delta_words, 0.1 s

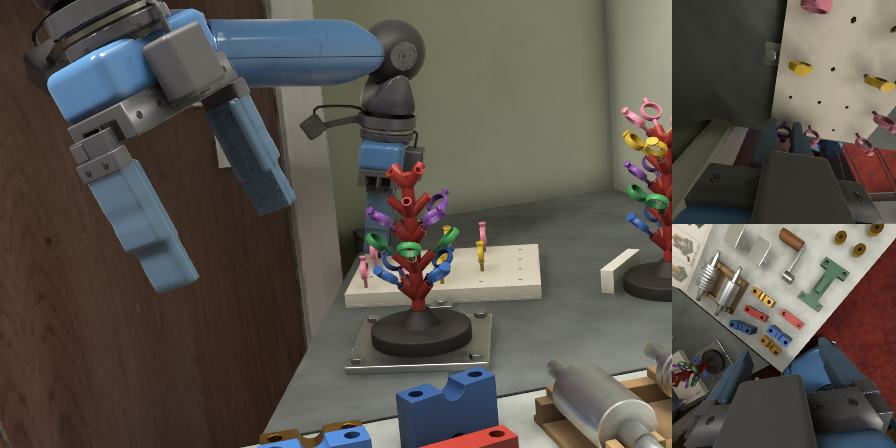R -84 137 582, 34 94 -1, -51 18 -84, 94. L 18 310 1167, -17 98 3, -17 0 -98, 22. Base. Camera 350, -3 24 97, 99 11 0

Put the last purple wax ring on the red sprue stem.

R right 0 L up 6 tipaway 0 close 1 B500500500
